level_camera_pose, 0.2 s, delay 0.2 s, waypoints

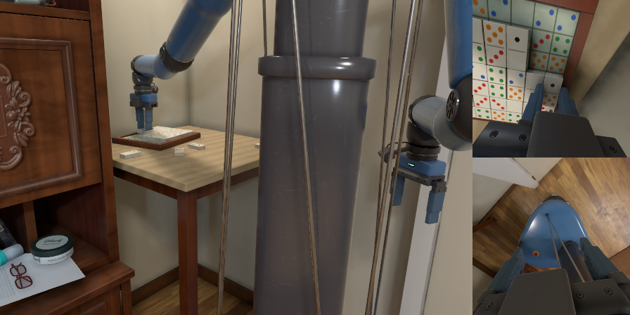R 415 324 772, 0 100 0, 36 0 -93, 94. L -344 252 1361, 0 100 0, -89 0 45, 28. Base. Camera 1078, 1 26 96, 100 -2 0
R604581443500600500536500407094 L414563590500600500411500545028 B500500500

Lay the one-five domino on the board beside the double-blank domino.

L414564591500600500411500546034 B500500499
